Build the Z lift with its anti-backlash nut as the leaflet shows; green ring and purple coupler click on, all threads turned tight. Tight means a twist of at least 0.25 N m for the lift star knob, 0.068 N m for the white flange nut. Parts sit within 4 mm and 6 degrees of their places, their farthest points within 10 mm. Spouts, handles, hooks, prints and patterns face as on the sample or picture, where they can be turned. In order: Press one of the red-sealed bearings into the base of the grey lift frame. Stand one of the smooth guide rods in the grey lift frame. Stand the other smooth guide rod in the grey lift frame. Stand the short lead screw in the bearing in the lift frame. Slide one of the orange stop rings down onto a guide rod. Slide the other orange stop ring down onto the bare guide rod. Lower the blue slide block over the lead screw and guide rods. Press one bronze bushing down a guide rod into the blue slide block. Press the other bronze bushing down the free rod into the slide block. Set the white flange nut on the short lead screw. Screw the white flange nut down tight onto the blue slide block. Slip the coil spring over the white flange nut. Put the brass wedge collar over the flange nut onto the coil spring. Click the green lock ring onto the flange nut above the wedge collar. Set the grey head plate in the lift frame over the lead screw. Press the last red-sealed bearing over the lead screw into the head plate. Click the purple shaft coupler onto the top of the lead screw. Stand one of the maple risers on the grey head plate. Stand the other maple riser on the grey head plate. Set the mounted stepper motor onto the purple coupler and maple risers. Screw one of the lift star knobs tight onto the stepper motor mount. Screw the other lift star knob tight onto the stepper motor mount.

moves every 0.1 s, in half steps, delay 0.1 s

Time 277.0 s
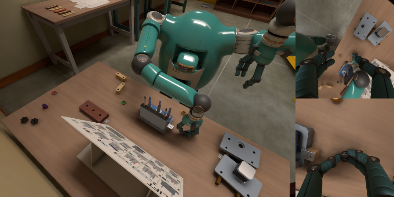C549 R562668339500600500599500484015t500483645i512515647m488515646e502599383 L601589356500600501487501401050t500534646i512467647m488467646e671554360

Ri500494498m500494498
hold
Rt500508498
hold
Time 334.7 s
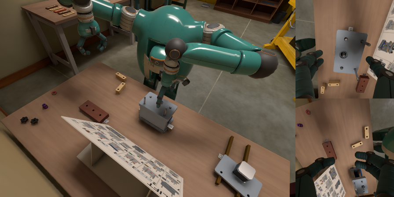C549 R440604405500600501577500564036t500473629i512527630m488527630e403562470 L534619362499600499455498411107t500563645i512438646m488438646e610568356

R419566494498538501500m500502501 L571428512502478499500e567454533
R419566494498538501500 L571430514502478499500
R419566494500538500500 L571428514501478497500
R421568493500538500500 L571430512501478497500
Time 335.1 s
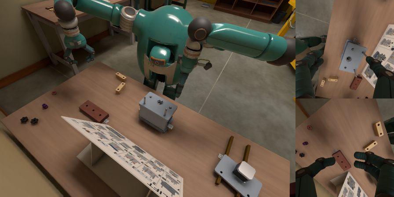C549 R422619404500600500592499538040t500470629i512528630m488528630e402565477 L550603365499600499471499404107t500563645i512438646m488438646e625559364

R419566494498538501500 L566434512502480499500
R420566495498538501500 L555446510502484499500
R420566495500538500500 L539460507501486497500
R419566494501536502500 L520480503
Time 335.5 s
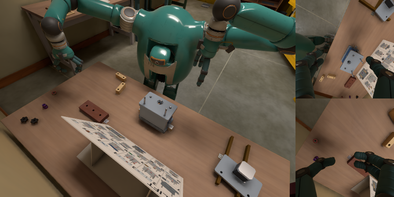C549 R404634403501600500599499510041t500470629i512528630m488528630e401569478 L564590368499600499485499401107t500563645i512438646m488438646e635555372

R418566492499536503500 L506494500
R418568492498538501500e496520476
R419566494500538500500
R421562493498538501500
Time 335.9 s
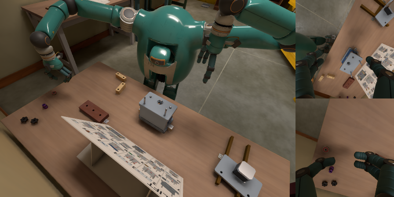C549 R385649402501600500598499481041t500470629i512528630m488528630e400575473 L565588368500600500487500401107t500563645i512438646m488438646e635554372

R425562493499536503500
R438552495501528502500
R454538498500520500500
R476518498498512501500
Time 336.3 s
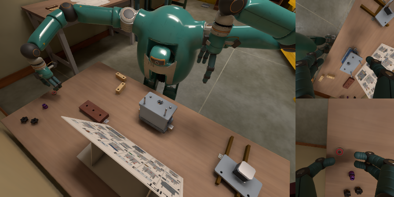C549 R371661401501600500592500460041t500470629i512528630m488528630e400581467 L565589368500600500487500401107t500563645i512438646m488438646e635554372

R494506500
hold
hold
hold
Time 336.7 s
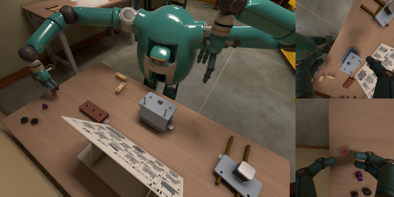C549 R368663401500600500589500455041t500470629i512528630m488528630e400582466 L565589368500600500487500401107t500563645i512438646m488438646e635554372

hold
R500496500
R499496498
hold
hold
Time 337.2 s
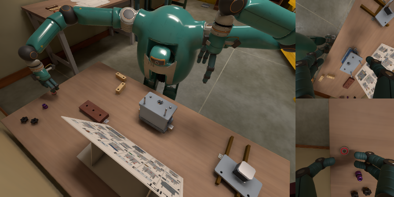C549 R368663401500600500589500455041t500470629i512528630m488528630e400582466 L565589368500600500487500401107t500563645i512438646m488438646e635554372

hold
R501518504
R502538506
R502544506
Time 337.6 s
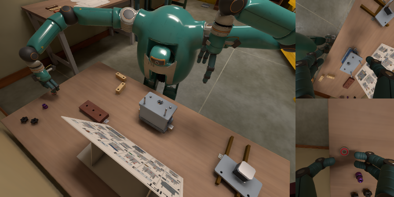C549 R369667402500600500589500455041t500470629i512528630m488528630e400584465 L565589368500600500487500401107t500563645i512438646m488438646e635554372

R501536502
R500520500
R500506500
hold
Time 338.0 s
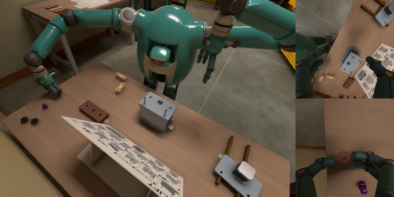C549 R369672402500600500589500455041t500470629i512528630m488528630e400586465 L565589368500600500487500401107t500563645i512438646m488438646e635554372

hold
R500502500
R500506500
R500510500
R500510500
R500510500
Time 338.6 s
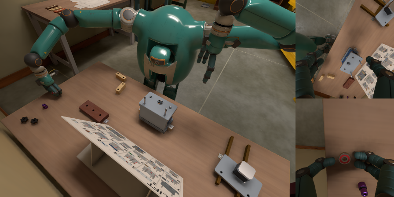C549 R369673402500600500589500455041t500470629i512528630m488528630e400587464 L565589368500600500487500401107t500563645i512438646m488438646e635554372

R500510500
R500500500
Rt500500501
hold
